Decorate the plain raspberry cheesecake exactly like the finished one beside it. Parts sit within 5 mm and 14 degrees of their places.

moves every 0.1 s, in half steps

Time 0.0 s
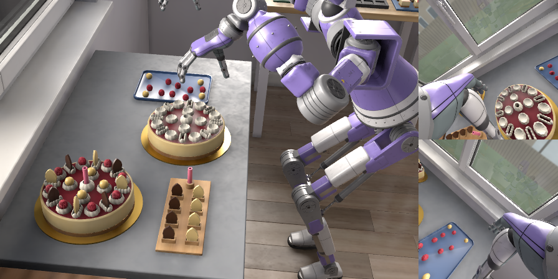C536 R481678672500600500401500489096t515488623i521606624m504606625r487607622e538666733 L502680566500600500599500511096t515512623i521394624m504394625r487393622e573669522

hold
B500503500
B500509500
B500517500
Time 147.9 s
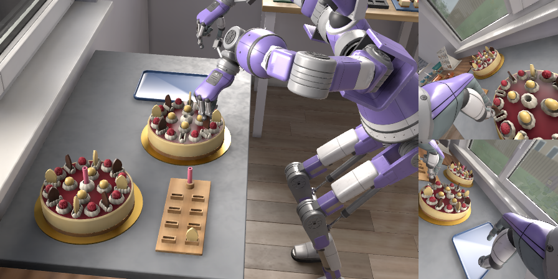C536 R506698650500600500410500456025t515519625i515575626m506543574r490540566e557664729 L504710561500600500570500572000t515464625i517448626m507457568r490458560e562650515

hold
hold
L498502501
L498506501
L498510501
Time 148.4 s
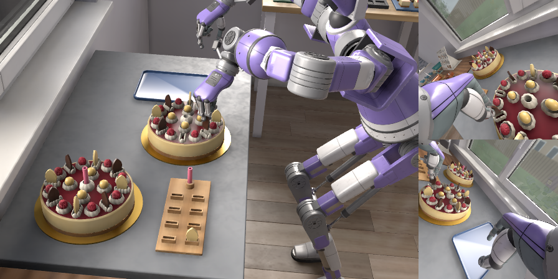C536 R506698650500600500410500456025t515519625i515575626m506543574r490540566e557664729 L504711560500600500570500572000t515464625i517448626m507457568r490458560e562650516

L501510502
L500510500
L500510500
L500508500
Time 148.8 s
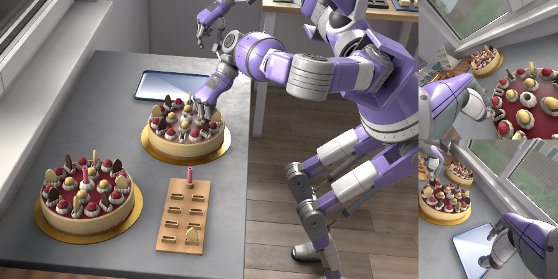C536 R506698649500600500410500456025t515519625i515575626m506543574r490540566e557664729 L504713561500600500570500572000t515464625i517448626m507457568r490458560e561651516

L500508500
L500510500
L500510500
L500510500
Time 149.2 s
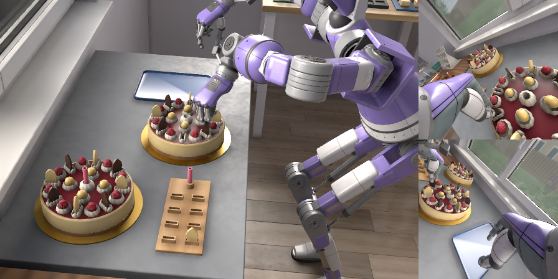C536 R506698649500600500410500456025t515519625i515575626m506543574r490540566e557664729 L504715561500600500570500572000t515464625i517448626m507457568r490458560e561652516

L500510500e499498503
L500508500
hold
hold
hold
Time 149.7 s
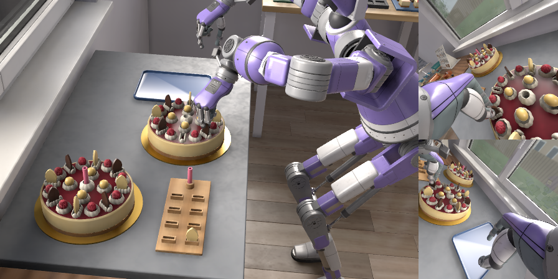C536 R506698649500600500410500456025t515519625i515575626m506543574r490540566e557664729 L504716561500600500570500572000t515464625i517448626m507457568r490458560e561652516

L500502500t501496499i500501500
Lt500501500i500499500
hold
Lt500502500i500499500
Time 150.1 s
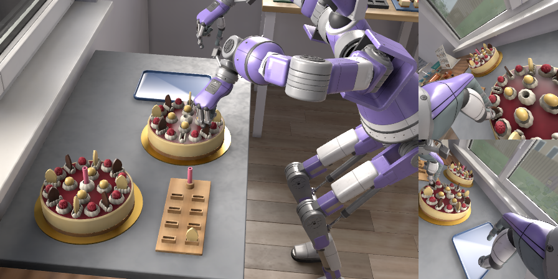C536 R506698649500600500410500456025t515519625i515575626m506543574r490540566e557664729 L504716561500600500570500572000t515466625i517449625m507457568r490458560e561652516

Lt500501500i499496501
L499496498t500502499i499495501
L500472496500498500500t501507499i498483501m500500502r500501502
L501450485500496500500t501510499i498482500m500500504r500501504
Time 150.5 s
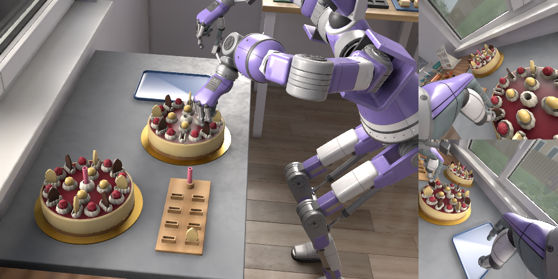C536 R506698649500600500410500456025t515519625i515575626m506543574r490540566e557664729 L504712560500600500569500572008t515471625i515440627m507457569r490459561e561651516

L495454448500488500500t500507500i498485500m500500505r500501505
L494476410500480500500t500501500i500496499m500500502e542500465
L493492391500478500500t500498500i500501499m500500502e547506461
L493500391500478500500r500500501
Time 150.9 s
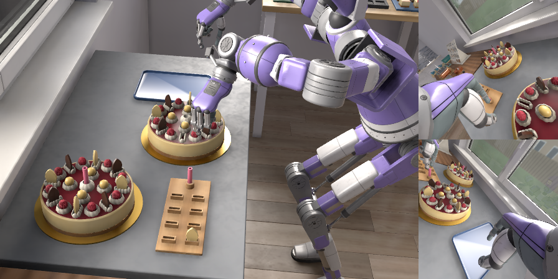C536 R506698649500600500410500456025t515519625i515575626m506543574r490540566e557664729 L503707540500600500558500581015t515474624i515433625m507457573r490459565e570651509

L493504391500476500500i500501500
L494510393498476501500t500499500
L493512391498476501500
L494512393500476500500
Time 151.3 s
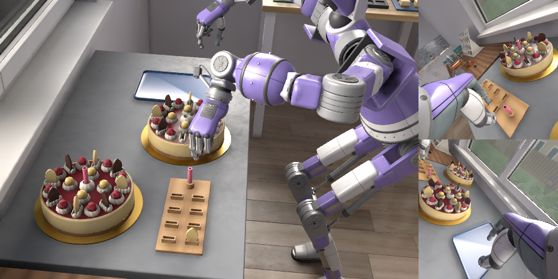C536 R506698649500600500410500456025t515519625i515575626m506543574r490540566e557664729 L501710516500600501542499591013t515473624i515433626m507457574r490459566e577656502

L494514393500476500500
L494516393498478501500
L494518393498478501500
L493520396498476501500
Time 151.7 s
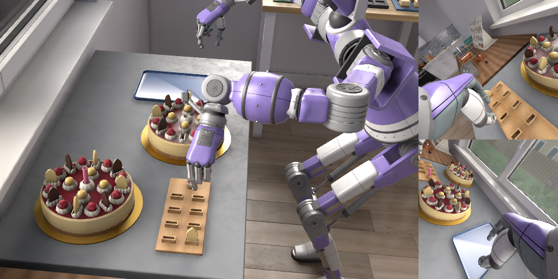C536 R506698649500600500410500456025t515519625i515575626m506543574r490540566e557664729 L500713492500600501525499597013t515473624i515433626m507457574r490459566e580661500

L492524394498476501500
L492528400498478501500e481508507
L494534417498482501500
L495532442498486501500
